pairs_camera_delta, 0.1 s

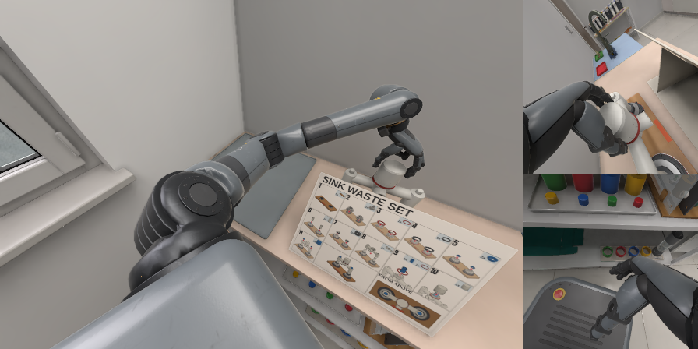R 151 724 672, -52 53 67, 78 -3 63, 96, tips 17 -13 122, 29 106 123, 6 107 125, -18 107 121. L 422 -21 564, -1 69 73, -91 -30 27, 74, tips 17 -1 123, 28 -91 125, 6 -92 124, -13 -42 59. Base. Head 54 46. Camera 1465, 0 -70 -72

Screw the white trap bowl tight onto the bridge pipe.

R: position x=+0 y=+0 z=+0 thumb thumb_x=+0 thumb_y=+0 thumb_z=+0 index index_x=+0 index_y=+0 index_z=+0 middle middle_x=+0 middle_y=+0 middle_z=+0 ring ring_x=+0 ring_y=+0 ring_z=+0 | L: position x=+2 y=+1 z=-2 rotation rx=-0.5 ry=-17.7 rz=-19.0 grip=+1 thumb thumb_x=+0 thumb_y=+1 thumb_z=+0 index index_x=+0 index_y=-1 index_z=+0 middle middle_x=+0 middle_y=-1 middle_z=+0 ring ring_x=+0 ring_y=+1 ring_z=+5 | base forward=+0 left=+0 turn_left=+0.0 | head pan=-0.1 tilt=+0.0
